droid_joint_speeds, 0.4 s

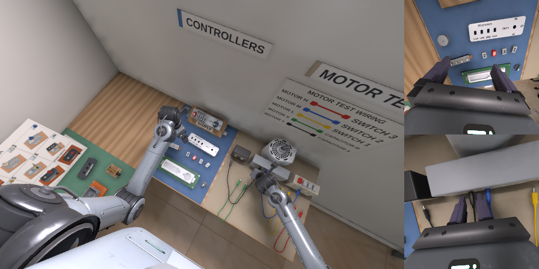R joints 17 32 -56 83 -15 -50 -106, 467 -189 59, 43 -1 -90, -2 -100 0, 25. L joints -2 -2 4 102 14 -99 141, 421 274 180, 3 -6 -100, -37 -93 4, 94. Torso joints 655. Base. Camera 209 27 960, 32 17 -93, 47 -88 0

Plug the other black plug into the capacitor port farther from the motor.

[0.02, -0.13, -0.28, 0.22, 0.39, -0.40, 0.08, 0.73, 0.00, 0.00, 0.00, 0.00, 0.00, 0.00, 0.00, 0.00, 0.000, 0.000, 0.000, 0.000]
